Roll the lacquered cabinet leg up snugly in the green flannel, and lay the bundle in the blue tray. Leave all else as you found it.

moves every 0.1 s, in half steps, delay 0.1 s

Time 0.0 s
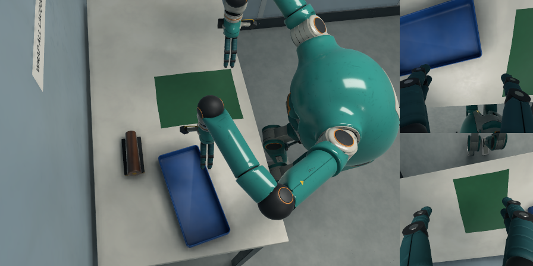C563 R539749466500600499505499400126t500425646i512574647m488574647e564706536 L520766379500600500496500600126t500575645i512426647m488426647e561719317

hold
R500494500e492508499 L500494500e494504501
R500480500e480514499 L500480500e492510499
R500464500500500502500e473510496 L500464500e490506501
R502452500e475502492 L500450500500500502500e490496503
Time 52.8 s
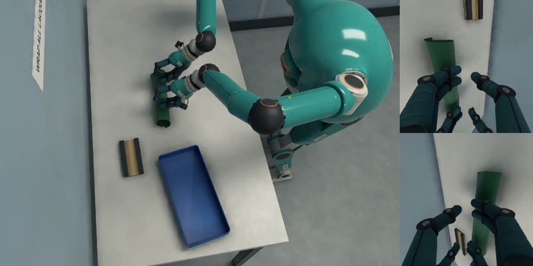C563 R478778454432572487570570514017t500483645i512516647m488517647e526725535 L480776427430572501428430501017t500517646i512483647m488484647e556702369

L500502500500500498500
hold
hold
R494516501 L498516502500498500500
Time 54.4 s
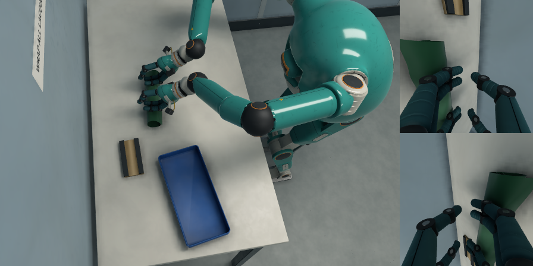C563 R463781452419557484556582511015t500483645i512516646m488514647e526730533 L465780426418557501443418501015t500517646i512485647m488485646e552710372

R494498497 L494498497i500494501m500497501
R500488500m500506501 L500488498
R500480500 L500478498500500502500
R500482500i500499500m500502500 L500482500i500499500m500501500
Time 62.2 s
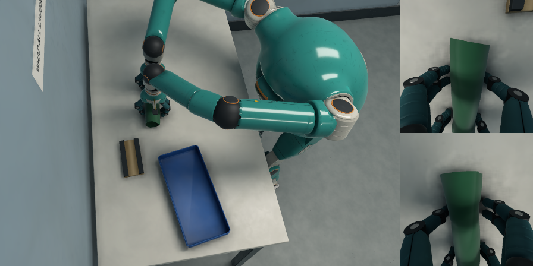C563 R470794453492600499599508509052t500466646i512535647m488534646e493724525 L472794425492600499401492491051t500535646i512466647m488466647e533716380

Rt500503499i500498500m500498500 Lt500496499i500502500m500502500
Rt500507498i500495499m500495499 Lt500493498i500505499m500506499
Rt500511497i500492498m500492498 Lt500489497i500508498m500509498
hold
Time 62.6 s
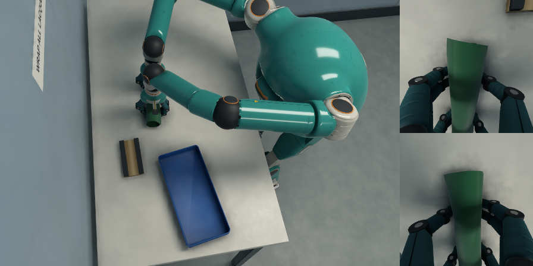C563 R469794453492600499599509509040t500472645i512529646m488528646e493724525 L472794426492600499401492491041t500529645i512471646m488471647e533716380

L498500499
R498494499500500500500 L498492499
R498482499 L498482499
R499464502 L500464500
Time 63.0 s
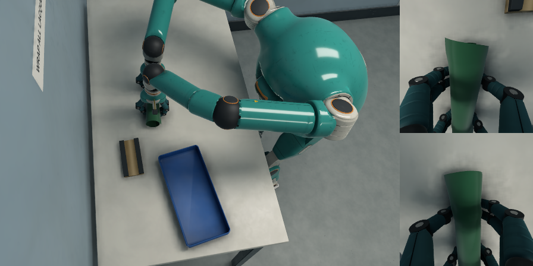C563 R469794453492600499599508509037t500473645i512528646m488528646e493724525 L472794425492600499401491491038t500528645i512472646m488472646e533716380

R500450500 L502450501
R500444500 L502442501
R500446500e504470502 L500446500
R500466500e502482501 L500466500i500507499
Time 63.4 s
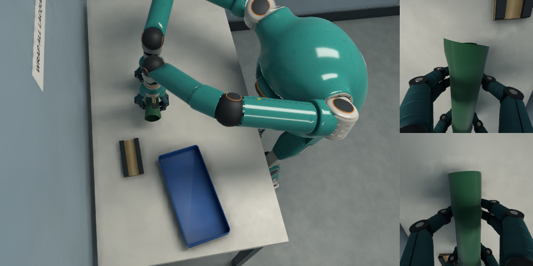C563 R469783453491600499599509509037t500474645i512528646m488528646e493720525 L472783425491600499401491491038t500527645i512473646m488473646e533711379

R500488500e500496500 L500488500
hold
hold
Lt500490498
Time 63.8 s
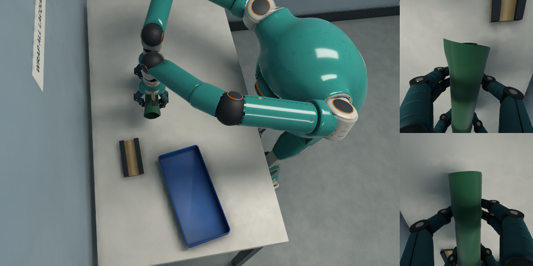C563 R469780453491600499599509509037t500474645i512528646m488527646e493718526 L472780425491600499401491491037t500527645i512473646m488473646e534709379

hold
R502500501
L502502501m500508499
Li500507499
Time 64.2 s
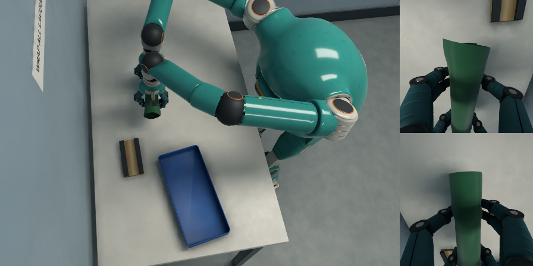C563 R469780453492600499599509509037t500474645i512528646m488527646e494718526 L472780425491600499401491491037t500527645i512473646m488473646e534709379

hold
Li500508498
Lm500509498
hold
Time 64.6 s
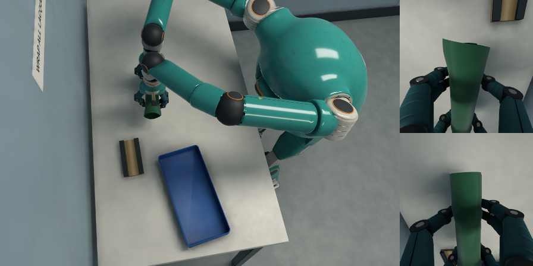C563 R469780453491600499599509509037t500474645i512528646m488528646e494718526 L472780426491600499401491491037t500527645i512473646m488473647e534709379

R506500481500498500500 L509498480m500508498
R518500445500496500500 L523498444500496500500
R528498418500494500500 L532498418500494500500e521468413
R532498409500494500500 L538500410500494500500i500507499e525470410
